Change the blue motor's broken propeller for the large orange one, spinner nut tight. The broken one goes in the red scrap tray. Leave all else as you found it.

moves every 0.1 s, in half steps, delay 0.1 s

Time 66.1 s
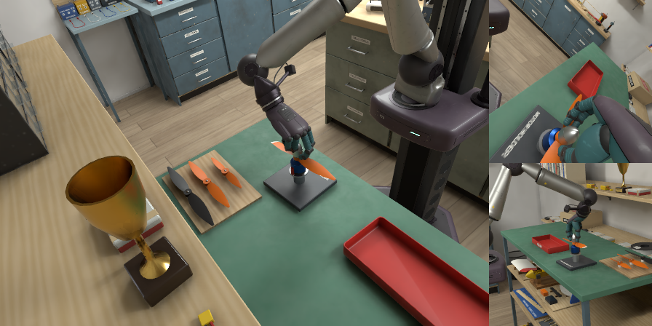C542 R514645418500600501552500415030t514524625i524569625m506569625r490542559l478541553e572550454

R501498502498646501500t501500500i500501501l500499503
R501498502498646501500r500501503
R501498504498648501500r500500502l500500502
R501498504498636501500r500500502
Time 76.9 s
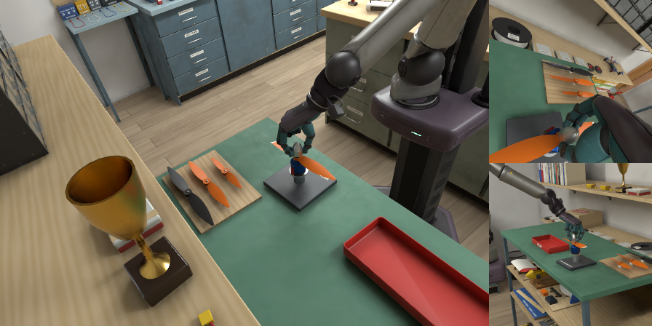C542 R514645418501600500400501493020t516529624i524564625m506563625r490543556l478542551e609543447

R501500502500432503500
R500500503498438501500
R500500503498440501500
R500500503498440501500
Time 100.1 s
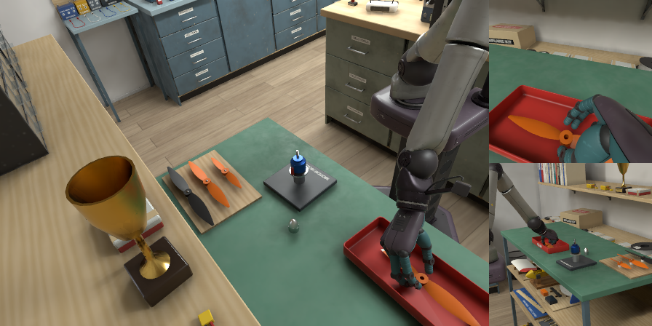C542 R567672339530584455417500444034t515523624i524570626m507572625r490540562l479539556e608559417

R500452503r500500502l500500502
R490422510500500503500m500499500r500500502
R471406525502502509500m501497500r500500502
R443416544503504518500m501496500r500500502
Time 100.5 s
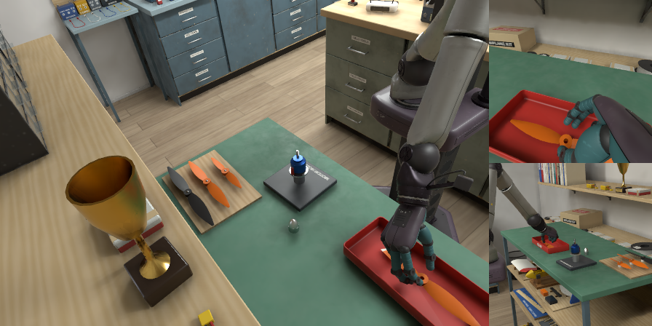C542 R567667339530584455417500444034t515523624i524570626m506574626r490540564l479539559e607555422

R419444562505504526500
R402470576506506531500e516490521
R393486580508506534500
R389490583508508534500
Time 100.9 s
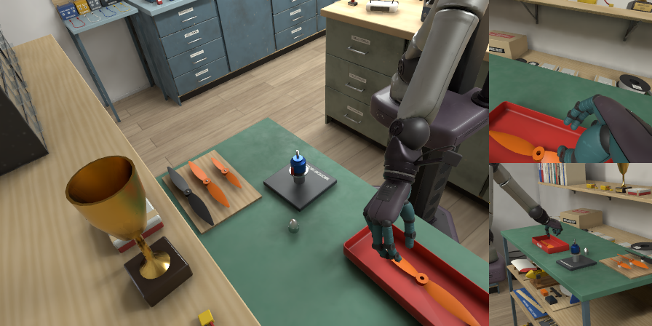C542 R553656349516589457416489446032t515523624i524570626m507570626r490540566l479539559e608550431

R388492584508508537500
R391492584507508535500
R389492583508508537500e514526459
R388492584508508534500
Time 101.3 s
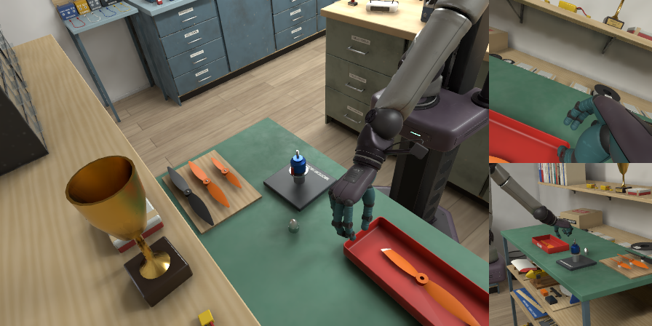C542 R534655362497592461417476449032t515523624i524570626m507570626r490540566l479539559e611552426

R388492584508508534500
R388494584509506531500
R388496584511506527500
R386498585510504520500e440528468
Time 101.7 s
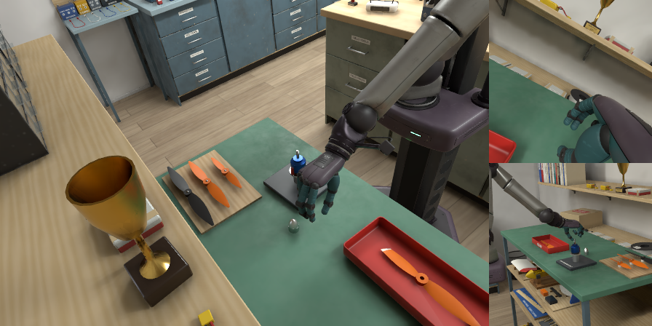C542 R517654374480592466421465451032t515523624i524570626m507570626r490540566l479539559e610556421

R383498585513504513500e422520484
R383500585514504505500e409512499
R383502585514502499500e403508512
R384502582517502492500
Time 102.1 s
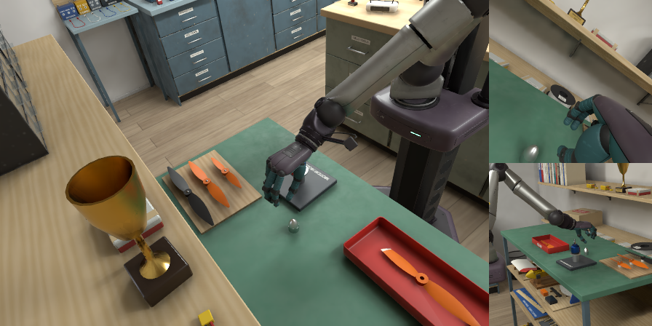C542 R498654388472592473423461450032t515523624i524570626m507570626r490540566l479539559e598560417

R382502583517500487500
R379502583518500481500
R378504584519500478500e393532524
R379504585519502478500e396548512
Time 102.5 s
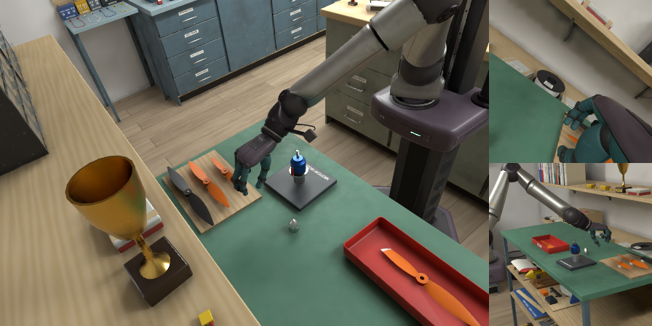C542 R479655401478596481421471446032t515523624i524570626m507570626r490540566l479539559e581561422

R381506584520502477500e395566505
R387506582520502477500e398574505
R395506576519500478500e400578511
R413506564514500482500e414570516
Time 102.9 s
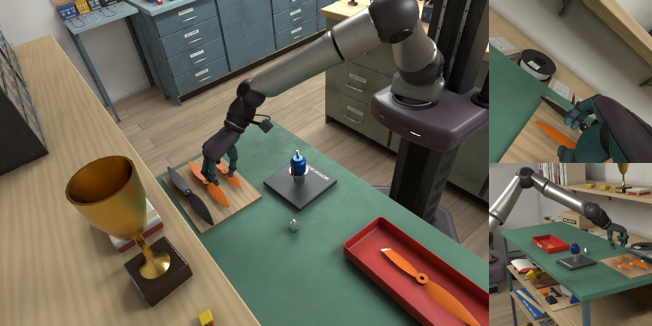C542 R460656414490599492418488445032t515523624i524570626m507570626r490540566l479539559e564571423

R435504550510500487500
R457504533507502492500
hold
R490498507502500499500
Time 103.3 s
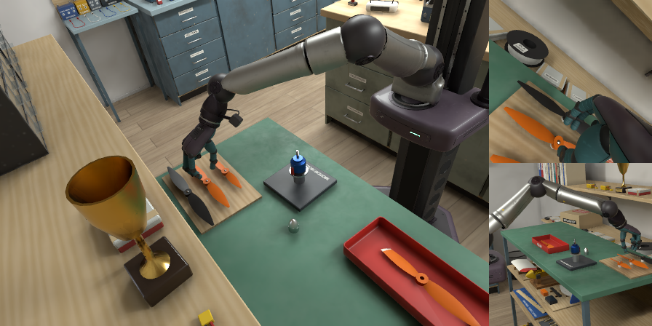C542 R448657424500600499417499444032t515523624i524570626m507570626r490540566l479539559e552580426

R498498504
hold
hold
hold
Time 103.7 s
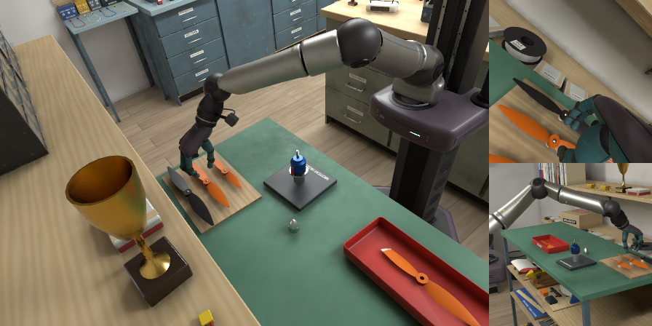C542 R446657424500600500417500444032t515523624i524570626m507570626r490540566l479539559e550581427

hold
R503498500
R503498498
hold
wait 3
